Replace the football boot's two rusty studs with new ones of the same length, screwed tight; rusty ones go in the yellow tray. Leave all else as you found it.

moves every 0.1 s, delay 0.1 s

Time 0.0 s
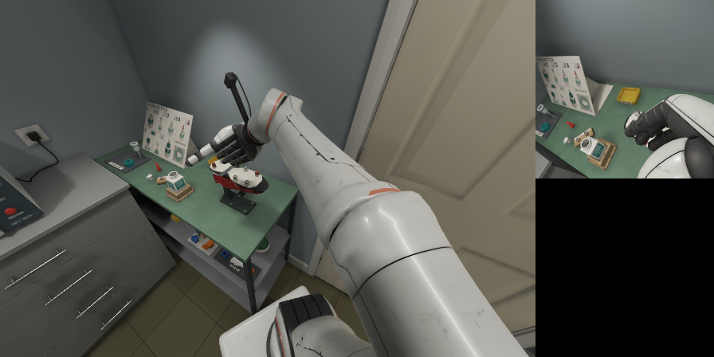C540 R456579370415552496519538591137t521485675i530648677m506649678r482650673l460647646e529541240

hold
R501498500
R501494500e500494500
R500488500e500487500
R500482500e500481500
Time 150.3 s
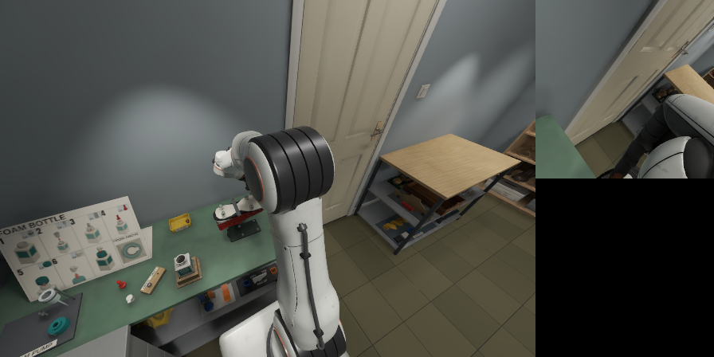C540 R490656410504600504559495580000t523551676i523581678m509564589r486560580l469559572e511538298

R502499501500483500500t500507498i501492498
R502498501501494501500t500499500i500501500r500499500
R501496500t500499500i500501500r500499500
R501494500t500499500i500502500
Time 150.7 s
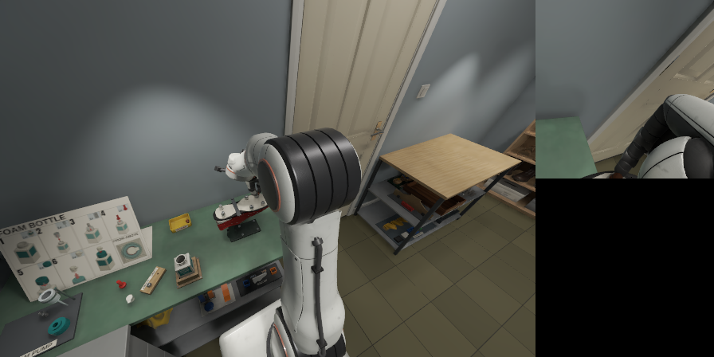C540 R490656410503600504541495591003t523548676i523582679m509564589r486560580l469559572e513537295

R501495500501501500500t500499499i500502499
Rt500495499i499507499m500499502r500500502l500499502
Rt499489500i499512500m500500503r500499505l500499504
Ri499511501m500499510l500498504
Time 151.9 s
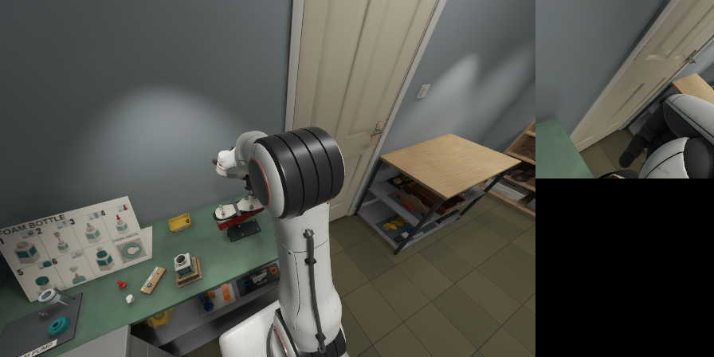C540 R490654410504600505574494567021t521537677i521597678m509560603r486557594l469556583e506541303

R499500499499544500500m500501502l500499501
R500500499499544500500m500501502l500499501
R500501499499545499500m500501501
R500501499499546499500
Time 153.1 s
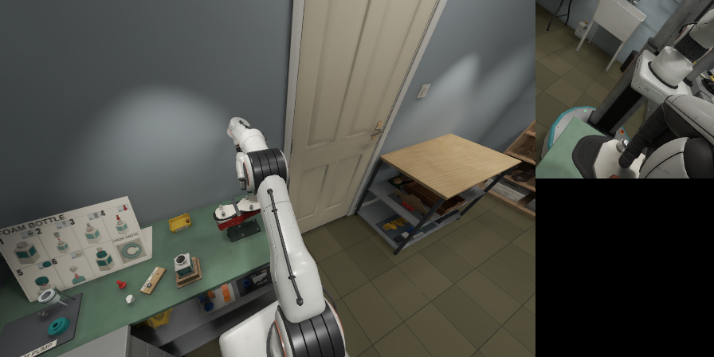C540 R489655409502600495521495402015t522541676i521594678m509561605r486557594l469555584e504575346

R501502500499538501500t499503500i500495500
R501502500500533502500t500504500i501495500
R501501499501528502500t500505500i501495500
R500499499501518501500t500504500i500495500
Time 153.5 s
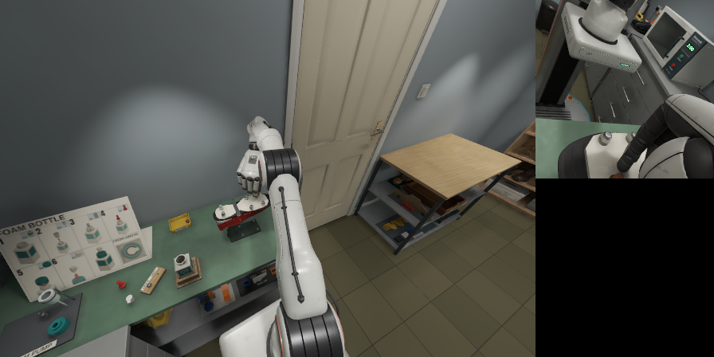C540 R489656409499600494468494406008t521546677i522588678m509561605r486557594l469555584e511573346

Rt500505500i500495500
Rt500499500i500495500
Ri501494500
R501499499500500501500t500505499i500497499
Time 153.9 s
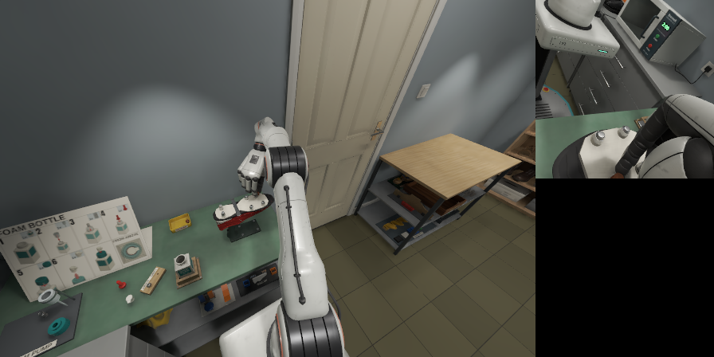C540 R489656410498600494458494409004t522547677i522583679m509561605r486557594l469555584e512572345

Rt501513497i502490496m500500497r500500497l501501498
R501500499500497500500t502520494i503483493m500499495r500500496l501501496
R500499498500489500500t502520493i503480492m500500495r500500496
R500499498500481500500m500500495r500500496l501501496
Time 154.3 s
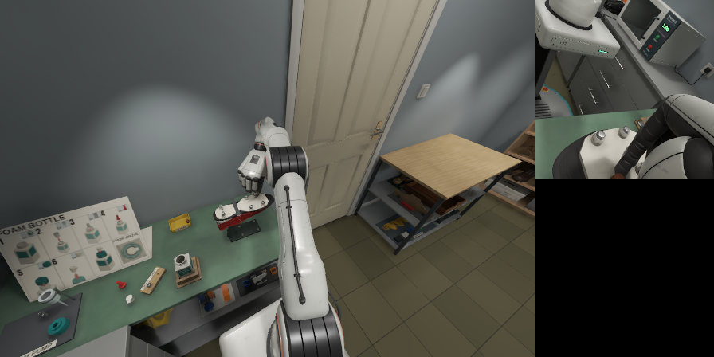C540 R489656409498600494461494408000t521550677i523581678m509561602r486557591l470556581e512573346

R500499498500476500500t502520494m500500495r500500496l501501497
R500499498500474500500m500500496r500500496l501501497
R500499498501470499500m500500496r500501496l500501497
R500499498501466499500m500500496r500501496l500501497
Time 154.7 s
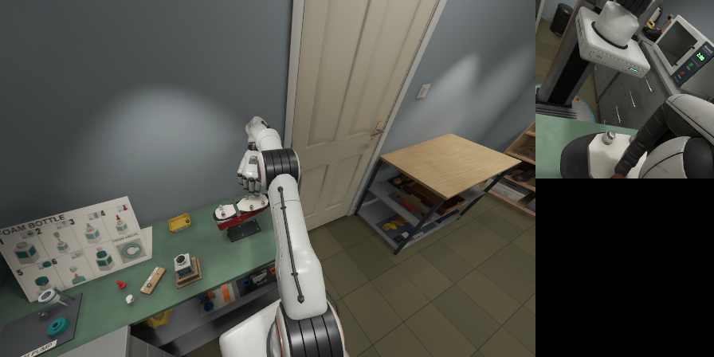C540 R489656409499600494497494400000t521550677i523581678m509562596r486557586l470557577e506575346

R500499498500462499500
R500499498499459498500t503520493m500500496r499501496l500501497
R500499498499456498500
R501499498500455499500m500501497r499502498
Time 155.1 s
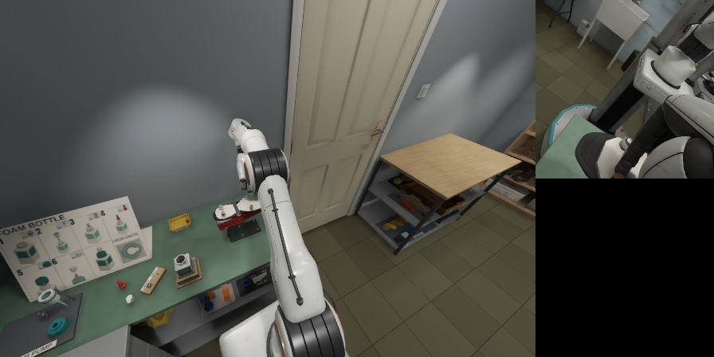C540 R489656409502600495553494415000t521550677i523581678m509562591r486558581l470559573e498571341

R501499498500457499500
R501499498500459499500i503481493m500502499r500502499l500500499
R501499498501460499500
R502500499501461499500
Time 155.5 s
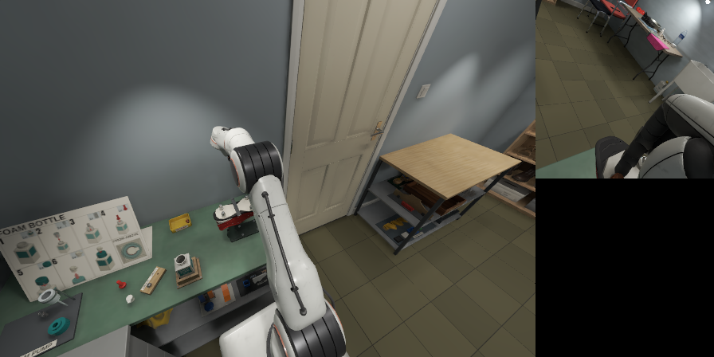C540 R489656409505600497593494464001t522550676i523581678m510564589r486560580l469559572e496558328

R502500499501462499500
R502500499500462499500
R502500499500463500500
R502500500501463500500
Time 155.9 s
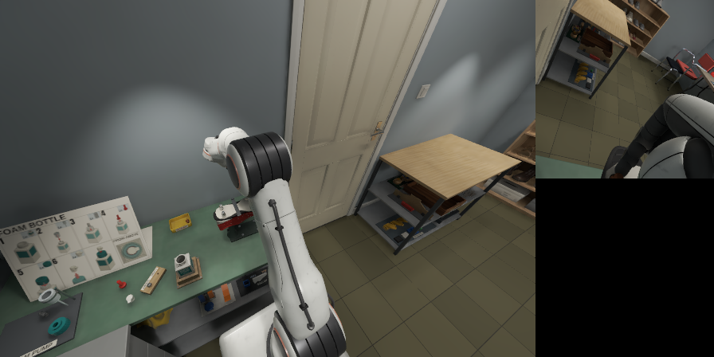C540 R489656409506600500598494520001t523551676i523581678m510564589r486561580l469559572e500547314

R502500500501464500500
R502500500501465500500
R502500500501466500500
R502500500501467500500
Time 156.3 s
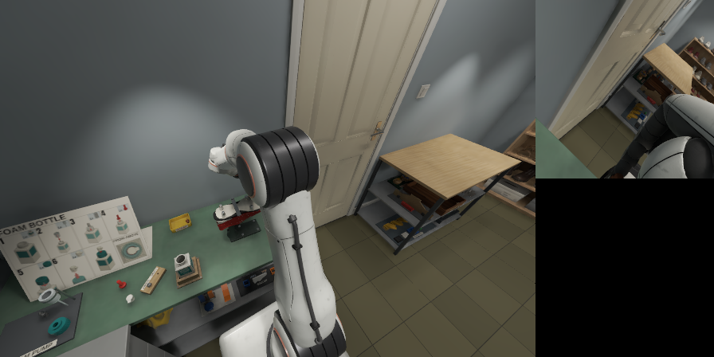C540 R490656410505600503574495567001t523550676i523581678m510564589r486561580l469559572e508540302

R502500501500470500500
R502500501500477501500t500512496i502488496
R501499500501488501500t500502499i500498499
R501498500t500499500i500501500
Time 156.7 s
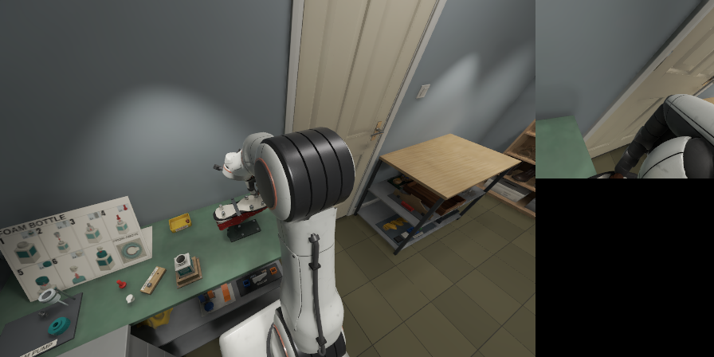C540 R490656410503600504542495591002t523550676i523581678m510564589r486561580l469559572e513537295

R501495500t500499500i500502500
R501494500501506500500t500499500i500502500
R501495500501518500500t500499500i499503500
R500499499501530500500t500493500i499508500m500498504r500499502l501498503
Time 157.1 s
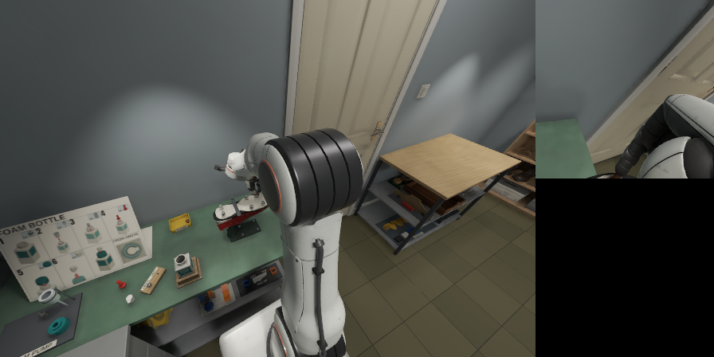C540 R490654410503600505547494588006t522547677i523584678m510564589r486561580l469559572e512538296

R499500499500537500500t499489500i499512500m500499505r500495505l500498504
R499500499500542499500t499491500m499498510r500498508l501498508
R499501499500543499500m499500507r500499505l501499507
R499501499499544500500t500499500m499501506r500500504l501499503
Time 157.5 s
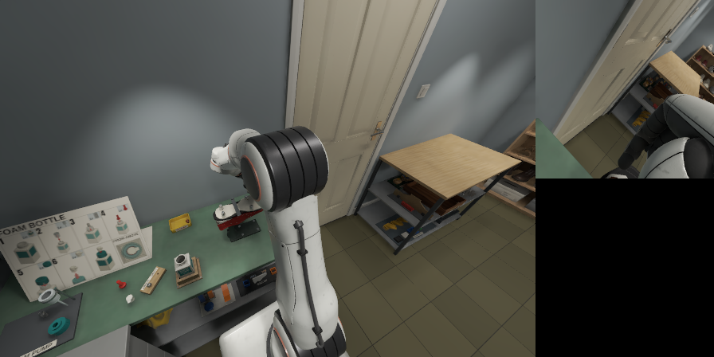C540 R490654410505600504587494549021t521537677i522596678m509562598r486557587l469556578e503544309

R500501499499546500500m500500503r500500503l500500502
R500501499499546500500m500500503r500500503l500500502
R499501499499547500500m500500503r500500503
R500501499499548500500m500500503r500500503l501500502
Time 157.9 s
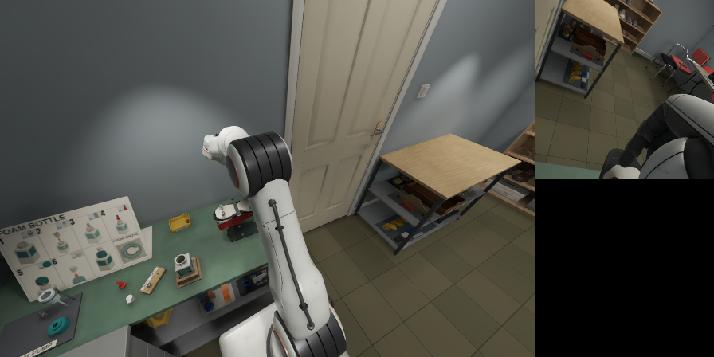C540 R490654409506600500599494484022t521537677i522597678m509562602r486557590l469556582e496556326

R500501500499549500500m500500503r500500503l501500502
R500502500499549501500
R500502499500550502500
R501501499500550502500t500505500i500495500
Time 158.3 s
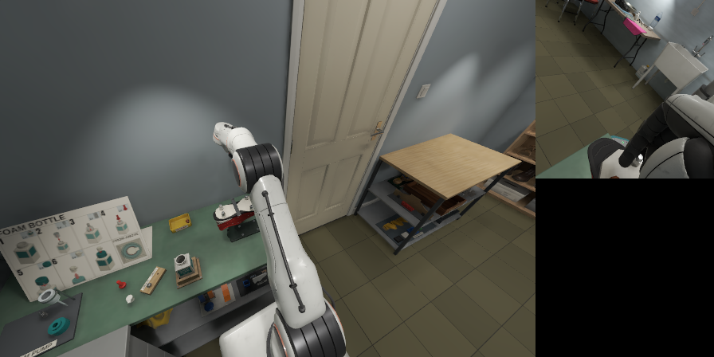C540 R489654409505600496563494422022t521537677i522597678m509562605r486557594l470556584e498571341

R501501500500548502500
R501502500499546502500t500505500i500495500
R501503500499541502500t500504500i500495500
R501503499499535501500t500504500i500495500
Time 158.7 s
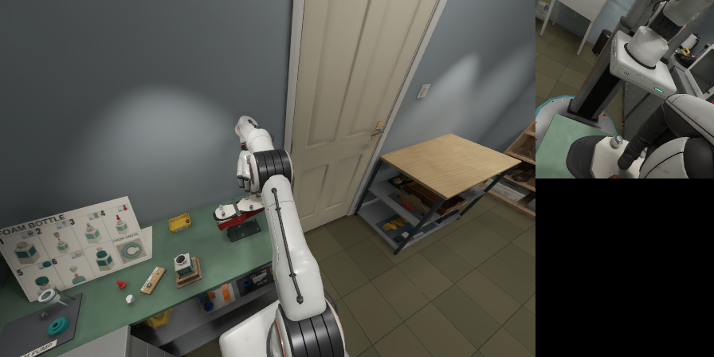C540 R489655409501600494498494400014t522542677i522592678m509562605r486557594l470556584e507576347

R500502499500531501500t500504500i500494500
R500501500501524502500t499504500i500494500
R500499499501513502500t499504500i500494500
Rt500505500i501494500
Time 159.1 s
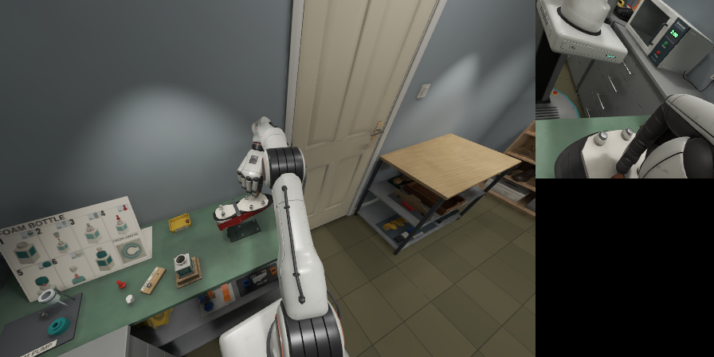C540 R489656410499600494459494409005t521547677i522584678m509562605r486557594l470556584e512572346

Rt501500500i501494500
Rt501505498i501494498r500500499
Rt501513496i502488495m500500496r500500496l500500497
Rt501521493i503482492l501500496
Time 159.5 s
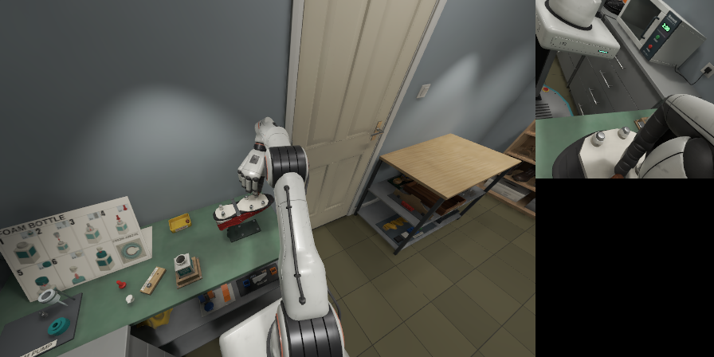C540 R489656409498600494458494409003t522548677i523581679m509562605r486557593l470556584e513572345

R500499499500494500500i503481493m500500495r500500496
R500499499500486500500m500500495r500500496l501501496
R500499499500479500500r500500496
R500499499500476500500m500500496r500501496l500501497
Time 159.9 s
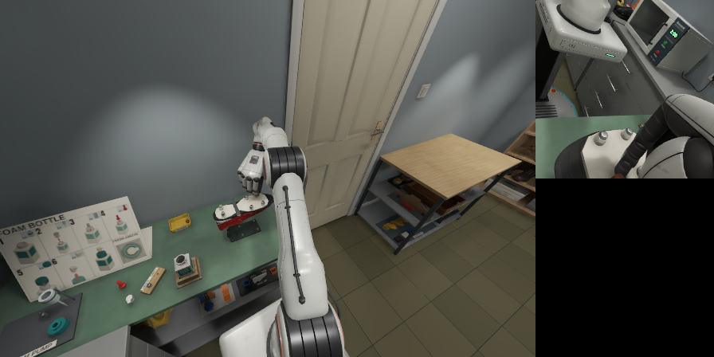C540 R489656409498600494471494404001t521550676i523581678m509562599r486557587l470557579e510574347

R500499499500472500500t502519494m500500496r500501496l500501497
R500499498501468499500
R499499498501464499500m500500496r499501496l500501497
R500499498500460499500
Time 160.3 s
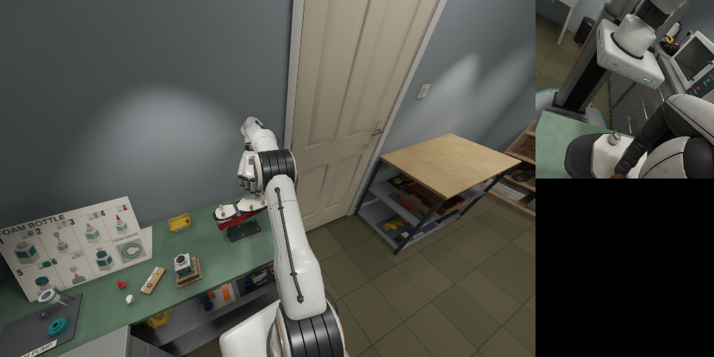C540 R489656409500600495515495401001t521550676i523581678m509563594r486558583l470558575e503575345

R500499498499457498500m500500496r499502498l500501498
R500499498499455498500
R501499498500455499500m500501497r500502499l500501499
R501498498500457499500
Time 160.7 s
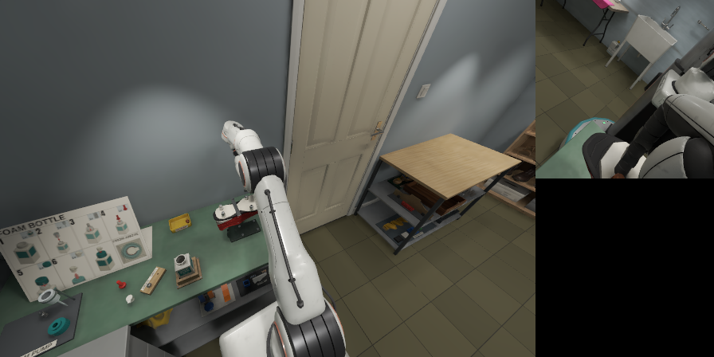C540 R489656409503600495571494430001t521550676i523581678m509563590r486560581l469559573e496567337

R501499498501459499500
R501499499501460499500
R501499498500461499500
R501499499500461499500
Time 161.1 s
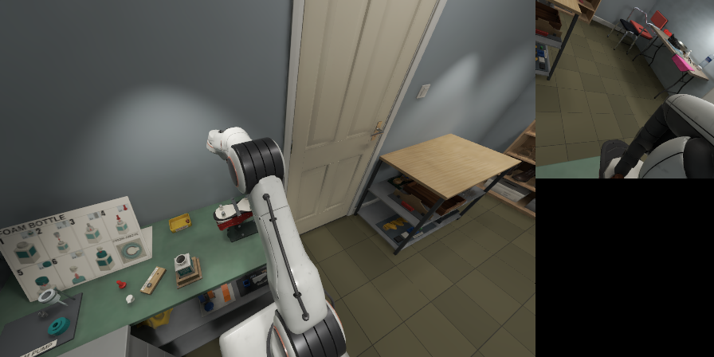C540 R489656409505600499598494483002t522550676i523581678m509564589r486560580l469560572e496554323

R502500499501462500500
R502500499501463500500
R502500499501463499500
R501500499501464499500
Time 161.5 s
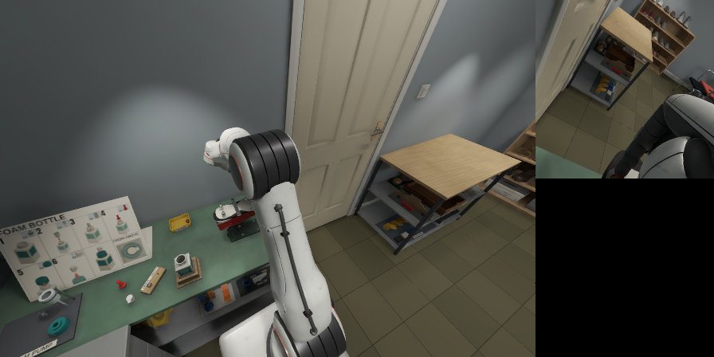C540 R490656410505600502592495538002t522550676i523581678m509564589r486560580l469560572e502544310

R502500499500465500500
R502500500500466500500
R502500500501468500500
R502500500500471500500t500517495i503482494r500501499
